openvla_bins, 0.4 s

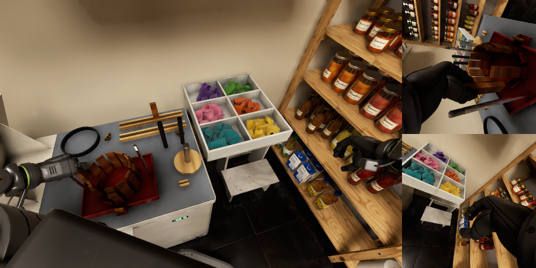R 367 70 472, -1 61 79, 13 -78 61, 26, tips 13 20 105, 19 59 105, 5 59 105, -8 34 56, -18 32 50. L -389 109 571, -19 8 98, -94 28 -20, 9, tips 13 -26 105, 21 -47 106, 6 -48 105, -9 -36 47, -18 -35 43. Base. Head 17 52. Camera 719, 0 -61 -79

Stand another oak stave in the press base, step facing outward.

128 128 128 128 128 128 84 128 128 128 128 128 128 128 128 128 128 128 128 128 128 128 129 143 146 129 131 132 0 128 128 128 128 128 128 128 128 128 128 128 128 128 128 128 128 128 128 128 128
